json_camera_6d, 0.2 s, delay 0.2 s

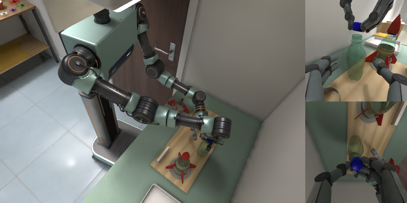R 291 193 947, 9 38 92, -88 -40 26, 22, tips 0 -20 146, 12 19 146, -12 19 146. L 288 199 1040, 5 93 -36, -100 3 -6, 83, tips 0 51 146, 12 -50 146, -12 -50 147. Base. Camera 1060, 3 -62 -79
{"right": {"position": [0.291, 0.193, 0.947], "rotation": [-0.469, 0.830, -0.301, -0.878, -0.404, 0.256], "gripper": 0.022, "thumb": [0.000, -0.020, 0.146], "index": [0.012, 0.019, 0.146], "middle": [-0.012, 0.019, 0.146]}, "left": {"position": [0.288, 0.199, 1.040], "rotation": [0.044, -0.363, -0.931, -0.998, 0.027, -0.058], "gripper": 0.083, "thumb": [0.000, 0.051, 0.146], "index": [0.012, -0.050, 0.146], "middle": [-0.012, -0.050, 0.147]}, "base": [0.000, 0.000, 0.000]}

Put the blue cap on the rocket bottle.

{"right": {"position": [0.291, 0.197, 0.953], "rotation": [-0.463, 0.850, -0.251, -0.879, -0.405, 0.250], "gripper": 0.008, "thumb": [0.000, -0.006, 0.140], "index": [0.012, 0.008, 0.141], "middle": [-0.012, 0.008, 0.142]}, "left": {"position": [0.289, 0.236, 1.026], "rotation": [0.045, -0.362, -0.931, -0.998, 0.028, -0.059], "gripper": 0.076, "thumb": [0.000, 0.047, 0.146], "index": [0.012, -0.046, 0.146], "middle": [-0.012, -0.047, 0.147]}, "base": [0.000, 0.000, 0.000]}
